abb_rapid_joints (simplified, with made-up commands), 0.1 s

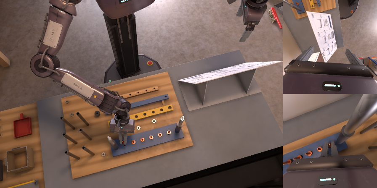R joints 46 48 -74 88 -39 -54 -50, 570 -293 88, 50 -28 -82, -50 -87 0, 8. L joints 156 40 -147 103 -76 43 -167, 465 299 474, 0 0 -100, -86 50 0, 110. Torso joints 862. Base. Camera 831 -284 1216, -36 15 -92, 45 89 -3
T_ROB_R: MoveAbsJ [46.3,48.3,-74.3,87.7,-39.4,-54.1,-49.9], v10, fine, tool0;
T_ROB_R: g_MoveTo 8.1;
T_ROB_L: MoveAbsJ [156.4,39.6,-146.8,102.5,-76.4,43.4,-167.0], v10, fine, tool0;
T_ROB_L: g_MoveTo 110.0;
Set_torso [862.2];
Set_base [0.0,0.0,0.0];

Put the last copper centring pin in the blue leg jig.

T_ROB_R: MoveAbsJ [46.5,47.5,-75.8,85.6,-36.5,-53.1,-51.7], v100, fine, tool0;
T_ROB_R: g_MoveTo 0.3;
T_ROB_L: MoveAbsJ [156.5,39.7,-146.8,102.7,-76.5,43.4,-166.9], v10, fine, tool0;
Set_base [-0.1,0.0,0.0];
